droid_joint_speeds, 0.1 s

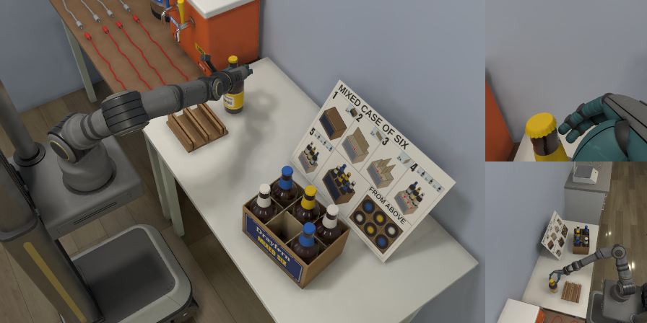R joints 67 44 68 114 111 5 -94, 579 50 185, 28 77 -57, 94 -34 0, 40, tips 12 12 105, 18 66 105, 4 65 105. Torso joints 525. Base. Camera -23 -908 1204, 33 50 -80, 84 -55 0

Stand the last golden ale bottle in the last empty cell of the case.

[-0.05, -0.03, -0.07, 0.01, 0.07, 0.05, -0.05, 0.60, 0.001, 0.019, 0.000, 0.000, -0.022, 0.000, 0.000, -0.023, 0.000, 0.000, 0.000, 0.000, 0.00]
